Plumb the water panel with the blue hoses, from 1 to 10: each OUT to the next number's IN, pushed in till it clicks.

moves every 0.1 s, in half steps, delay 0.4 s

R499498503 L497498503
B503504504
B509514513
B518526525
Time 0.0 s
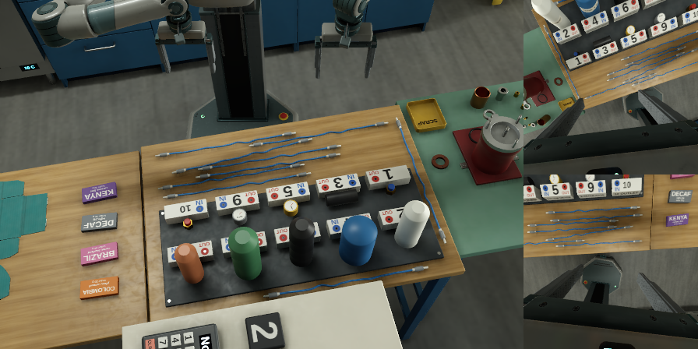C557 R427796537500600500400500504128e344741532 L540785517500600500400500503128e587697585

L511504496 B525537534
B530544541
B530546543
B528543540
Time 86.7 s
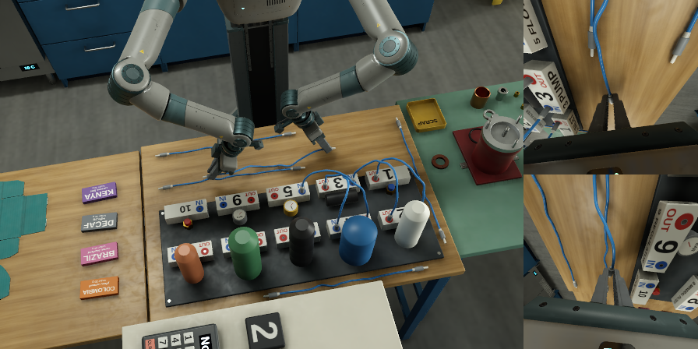C557 R438861483458590506505509400012e393760496 L534871514543590499464518592012e577764519

R589460450502518460500 L459472496469480533500
R593464451498518461500 L458470493467480534500
R596470452497518459500e508516499 L454470488467480536500
R599476454493516458500e508518499 L452470482469480535500
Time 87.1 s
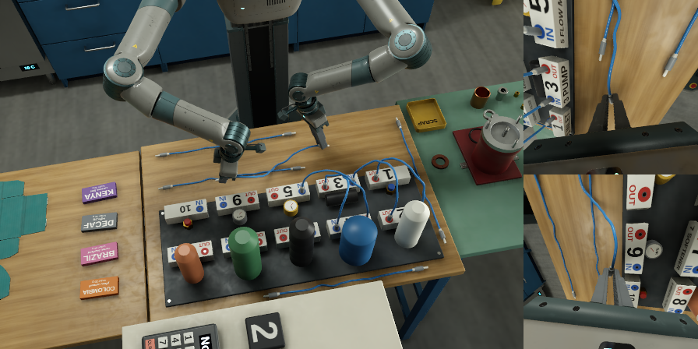C557 R449853474478597513497513401012e391757496 L529867515526595486450526583012e586763523

R598482452493514458500e510522499 L448470475469480535500
R596488452490514457500 L443470468469480535500
R593492451488512458500 L441468460469480535500
R593496449486512456500 L439466448469478535500e501540510
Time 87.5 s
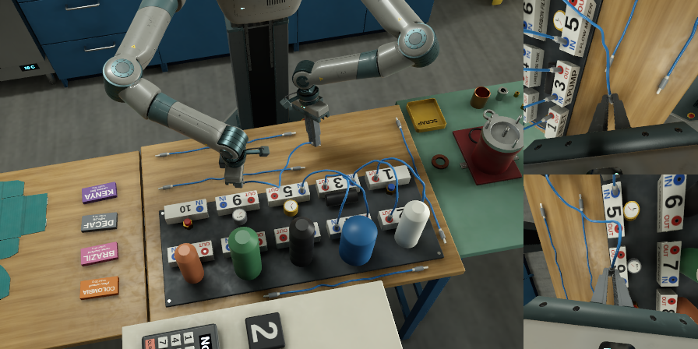C557 R464847466501599514490515402012e391758496 L523863513511595471436529572012e593766527

R591502450486510456500 L439468440471478534500e492540507
R588506448483510455500 L437470428471478534500e487542504
R586510447483508453500 L435472416472478536500e482546504
R582514446481506454500 L436476405474476536500e477548501
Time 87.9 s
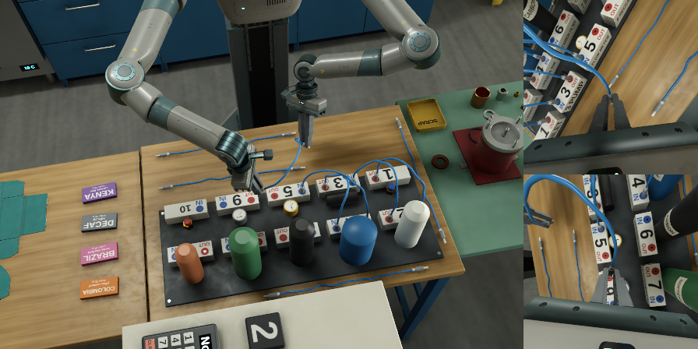C557 R479845457525597509486513402012e392762496 L514859508497590457424526559012e596772530

R575516446481506456500 L438480400476478535500e473548500
R568518451482504457500 L447488400478478530500e473548500
R563520454483504461500 L456494403479480528500e471546501
R558522458485502467500 L463500411482482523500e470540499
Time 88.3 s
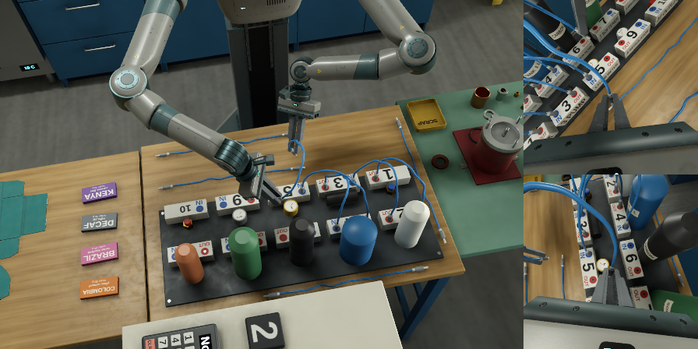C557 R494846449547588500483509402012e393770497 L504854498487581443413518545012e594779530

R552524460487502473500 L470508419487486519500e470534497
R548524466492502482500 L477512430e471524495
R542524474494502489500 L484514442494496508500e477516495
R534518483 L488514458497498503500
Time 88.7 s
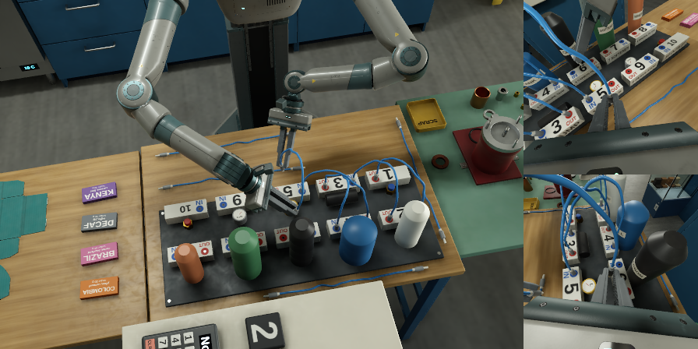C557 R505849440566574491483504402012e395782499 L495852481481571432406506532012e590786530

R526516490 L493512471
R516510497499500498500 L495508485
hold
hold
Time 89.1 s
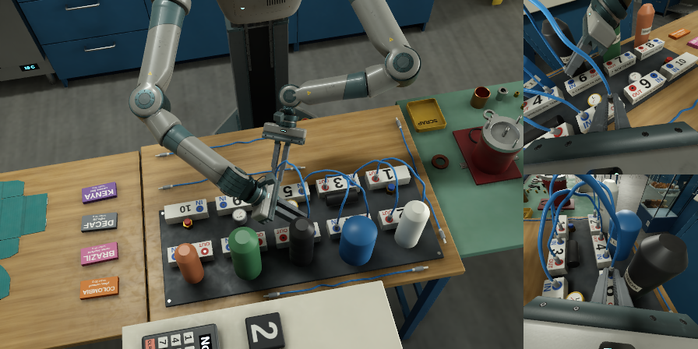C557 R513853434575565487482501402012e402791501 L490854469480565427403500526012e585790530

hold
hold
hold
hold
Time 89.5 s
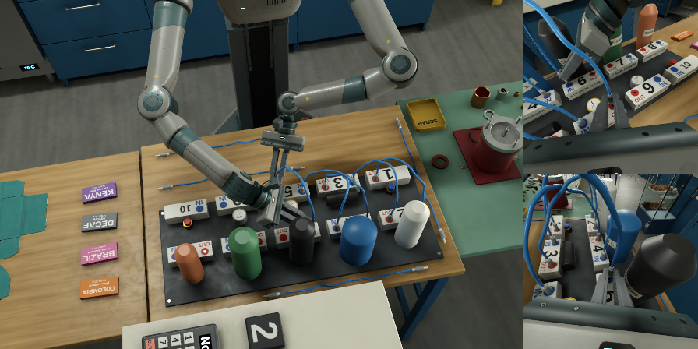C557 R516855432575564486482500402012e406793501 L489856465480565426403500526012e583791529

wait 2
R501504504 L499506503
R501512504499500503500 L499514503
R501518504 L499518503
R501518502 L500518500
R499522503 L500520500
R499522503 L501522502
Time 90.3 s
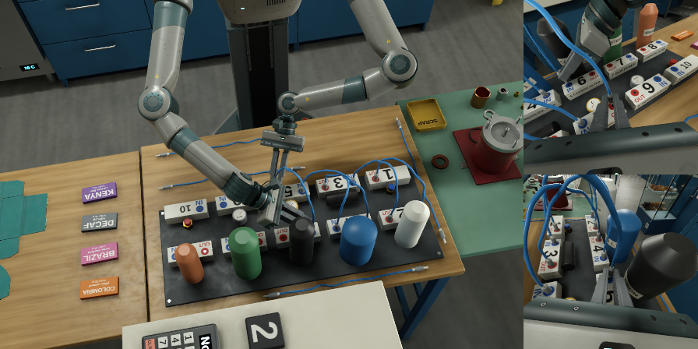C557 R516856432576564486482500402012e407793501 L489856465480565426403500526012e583791529

R499518503
L501508504
R499506504501500502500
L501504502502500499500
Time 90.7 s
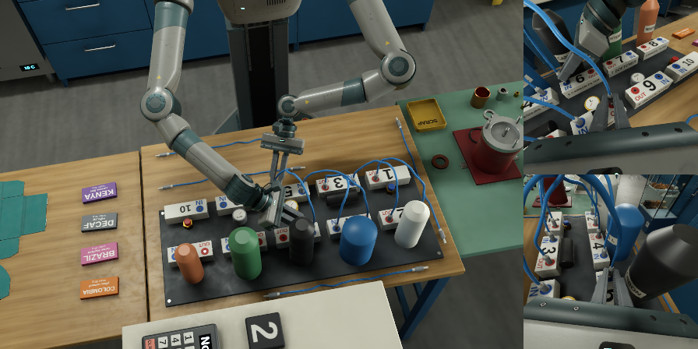C557 R516859432575565486482500402012e408795502 L489860465480565426403500526012e583794530

hold
hold
R499512503 L501510502
R499522503501500504500 L503520503504500499500
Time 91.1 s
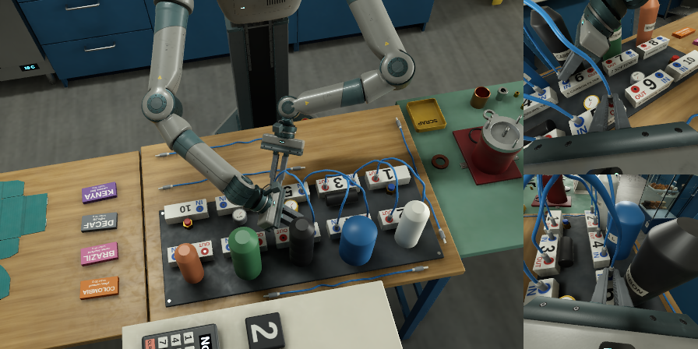C557 R516861432575564486482500402012e409796502 L489861465480564426403500526012e582795531

R497532503502500506500 L503528503e493504498
R497542505502500508500 L504534505508500498500
R495546504502500508500 L506540504
R493554504503500510500 L506548504511500496500
R493560504 L506550504
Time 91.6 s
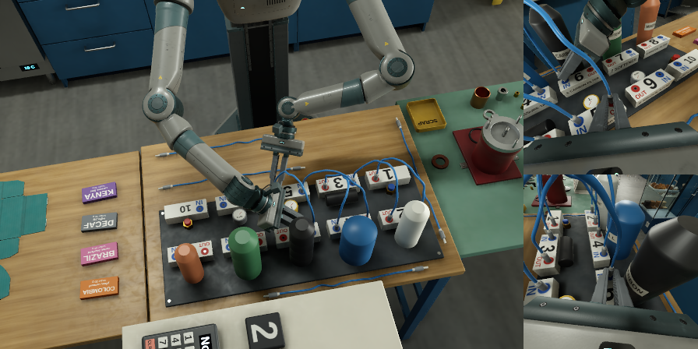C557 R516861432575564486482500402012e409797502 L489862465480564426403500526012e582796531

R493564504506500513500 L508550504
R493558504 L508552506
R495554504 L506548504
R497536505503500510500 L506532504511498496500
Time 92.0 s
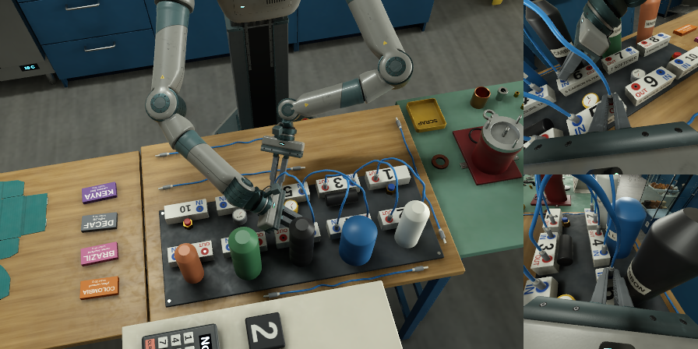C557 R516864432575564486482500402012e411798503 L489864465480564426403500526012e582796531

R499514504502500506500e494490496 L503514503508498498500
R501500504499500503500e489488493 L501502502504500499500
R501488504 L501492502502500499500
R501486504 L499490503500500500500
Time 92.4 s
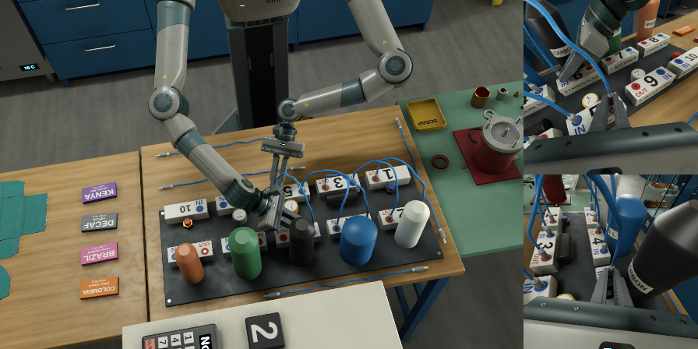C557 R516864432575564486482500402013e413800503 L489864465480563425403500526012e582797531

R501486504498500501500
hold
hold
hold
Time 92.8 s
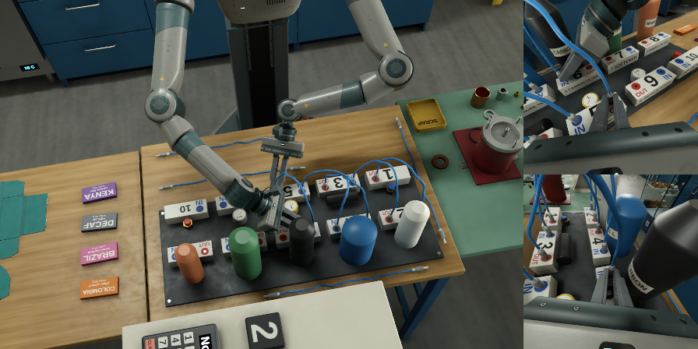C557 R516864432575564486482500402012e410799503 L489864465480564426403500526012e582797531

R503486503499500498516 L501490502498500501516
hold
hold
hold
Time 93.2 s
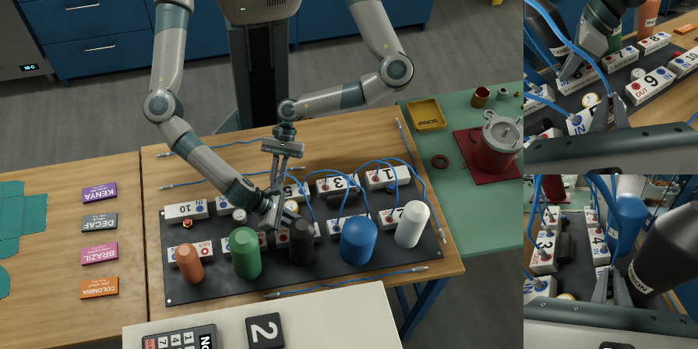C557 R516864432574565486482500402012e409797502 L489864465480565426403500526012e582797531

R490498501 L502498508
R472484505 L504486520e508490499
R446462509 L508470539501502497500e516480499
R420438513 L512458557504504494500e524468496
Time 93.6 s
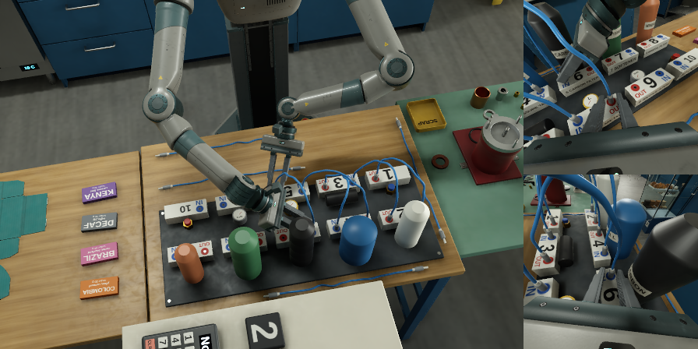C557 R517862433575564486482500402028e409797502 L489862466480564426403500526028e582796531

R404422521 L513456565509510489500e525456492
R394412524500498500500 L512462563513516483500e518446486
R390410523 L511472555517520480500e513436481
R390406523 L510482549520520477500
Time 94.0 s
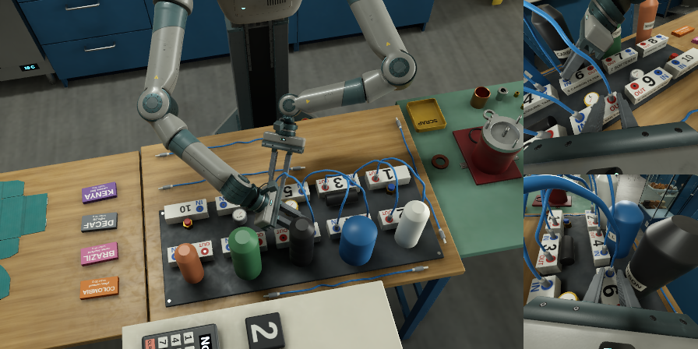C557 R512859433575564486482500402028e405796502 L490860469480564426403500526028e583795531

R390406523 L508488546522522476500
R390404523 L505492542522522476500
R390404523e406450534 L507496540522522476500
R390406523e411448537 L506500538522522476500
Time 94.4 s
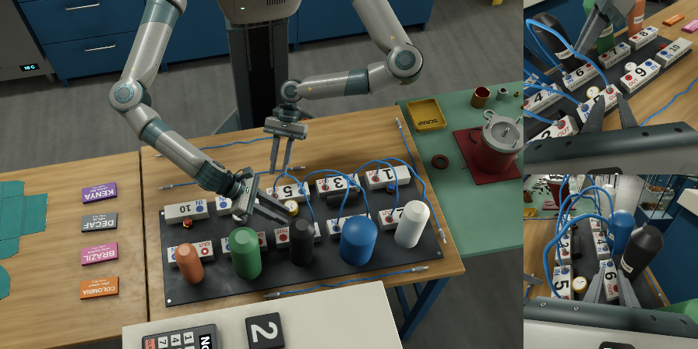C557 R496845436575564486482499402028e387788504 L492854478480571432406507534028e587788529

R390408523501498504500 L505504536524522476500
R387414526501498510500 L505506534523522474500
R392430529500496521500 L504508532523522474500
R403450531500492532500 L505512530523522474500
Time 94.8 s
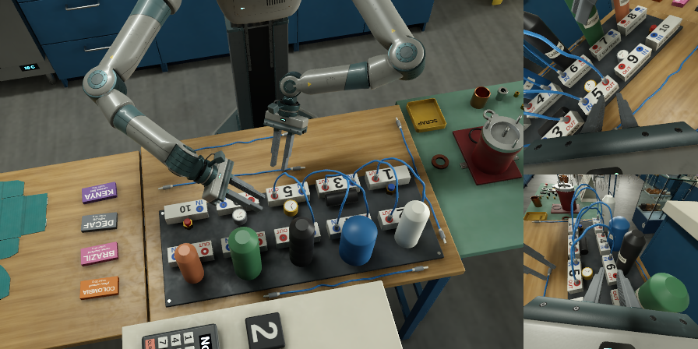C557 R478830439575564486482499402028e370780509 L493854484483580443413514546028e586778526

R416470531501490542500 L505514528522522476500
R424486533501490548500 L505514523522522476500
R427498534499490551500e501440491 L505514523522522476500
R428508536499490551500 L504514520524522476500e455466479
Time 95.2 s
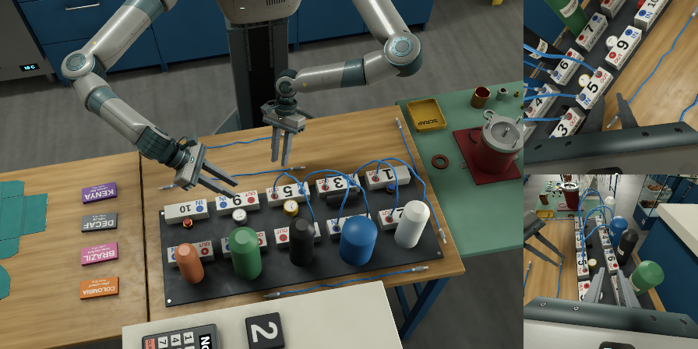C557 R460818443571569487483498401028e357770516 L493855489489589455422520559028e582770522

R427518540499490551500 L504516520524522476500
R426528545499490551500 L504516518524522476500
R429540548499490551500 L503516516521522474500
R430550550500490552500 L503516516521522474500
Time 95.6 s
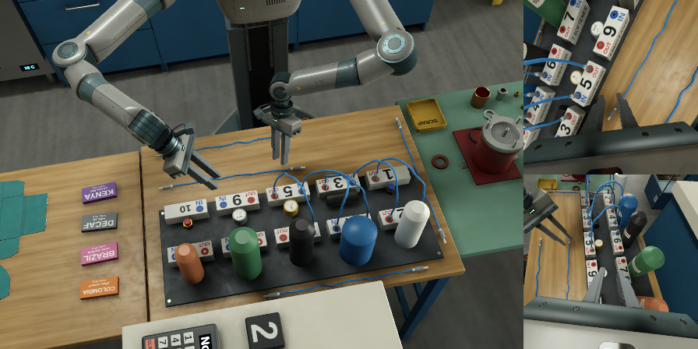C557 R448816448552585490489495401028e353761517 L494857493496594467432522570028e577765519

R434562555502490552500 L503516516524524476500
R435572559502488552500 L502514514524524476500
R434584563499488551500 L504514511525524473500
R437596566499488551500 L504514511525524473500
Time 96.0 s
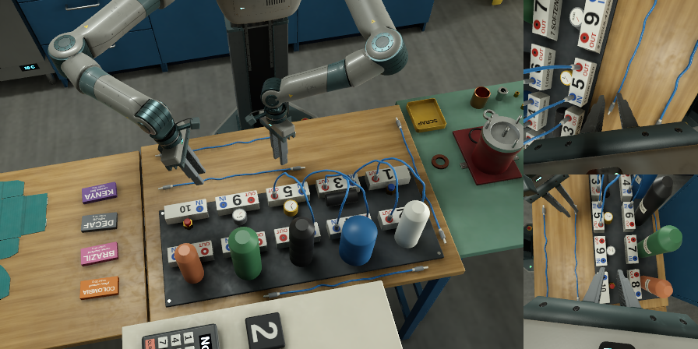C557 R436821455528596492496493400028e353755517 L494860495507598479445521581028e569761516

R439606570499490551500e522530484 L502514512525524473500
R443612571501490548500e531536479 L503514510525524473500
R447612570501490548500 L502512508525524473500
R452610568500490546500 L502512508525524473500
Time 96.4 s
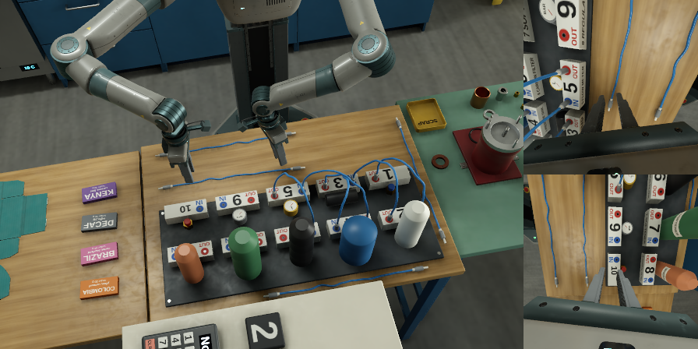C557 R425833464501600494504494400028e354755515 L495863497519598490459517590028e559760514

R459602562500490544500 L502512508521524474500
R465588553500490538500 L502512506518520477500
R474572542499492530500 L502512506513516483500
R482554529500496519500 L504514505511510488500
